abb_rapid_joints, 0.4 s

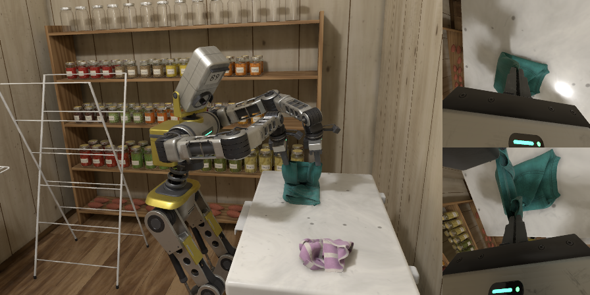R joints 100 17 -88 99 -86 71 -103, 426 65 1002, 16 36 -92, 14 -93 -34, 2. L joints 110 6 -110 60 -79 94 57, 552 84 1003, 10 28 -95, 14 -95 -27, 3. Torso joints 368. Base. Camera 724 -1401 1535, -35 89 -30, 93 36 -4
T_ROB_R: MoveAbsJ [100.0,17.2,-87.8,99.2,-86.4,71.5,-102.9], vmax, fine, tool0;
T_ROB_R: g_MoveTo 2.0;
T_ROB_L: MoveAbsJ [110.1,5.8,-110.1,60.3,-78.7,94.2,57.1], vmax, fine, tool0;
T_ROB_L: g_MoveTo 3.0;
Set_torso [368.0];
Set_base [0.0,0.0,0.0];

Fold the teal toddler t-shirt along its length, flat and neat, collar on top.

T_ROB_R: MoveAbsJ [96.9,22.6,-89.4,102.2,-87.8,69.8,-105.5], vmax, fine, tool0;
T_ROB_R: g_MoveTo 0.0;
T_ROB_L: MoveAbsJ [106.2,-1.6,-111.5,52.8,-80.0,94.0,57.2], vmax, fine, tool0;
T_ROB_L: g_MoveTo 4.3;
Set_base [0.0,0.1,0.0];
